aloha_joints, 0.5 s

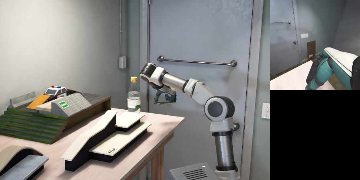R joints 52 14 60 71 -60 104 129, 755 -321 115, 36 -29 -88, -59 -80 2, 61, tips 15 -5 124, 15 97 125, 6 44 69, -10 41 60. Camera -313 1152 607, 64 -74 -23, -76 -65 0
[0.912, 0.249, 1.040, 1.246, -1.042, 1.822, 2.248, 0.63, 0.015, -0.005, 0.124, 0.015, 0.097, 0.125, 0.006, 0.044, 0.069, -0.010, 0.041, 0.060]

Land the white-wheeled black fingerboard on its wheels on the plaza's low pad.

[0.973, -0.017, 1.071, 1.421, -0.789, 1.613, 2.095, 0.48, 0.015, 0.001, 0.125, 0.015, 0.092, 0.126, 0.006, 0.044, 0.069, -0.010, 0.041, 0.060]
